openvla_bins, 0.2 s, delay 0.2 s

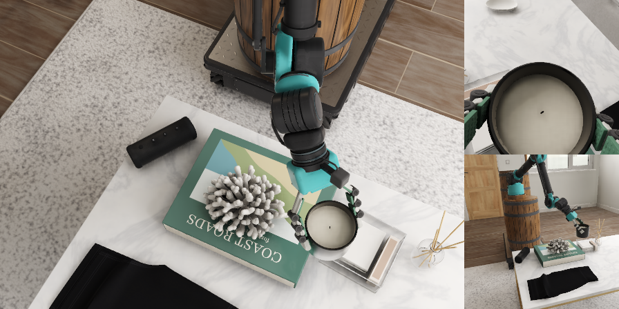R 189 148 984, 30 88 37, -92 37 -13, 95. Camera 1166, -5 -43 -90

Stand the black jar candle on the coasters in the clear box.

150 129 143 127 125 122 180
